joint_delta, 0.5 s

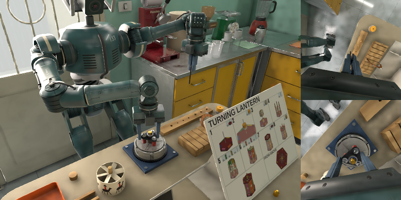R joints 82 12 -80 75 -99 96 -89, 514 -20 908, 0 1 -100, 49 87 1, 57. L joints 126 65 -106 110 -70 101 141, 395 313 1061, 0 0 -100, 99 13 0, 5. Torso joints 350. Base. Camera 1049 -415 1456, -69 52 -51, 60 80 1

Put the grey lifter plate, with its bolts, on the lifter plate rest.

R505499503501504505502488 L500500500500500500500495 B500500500
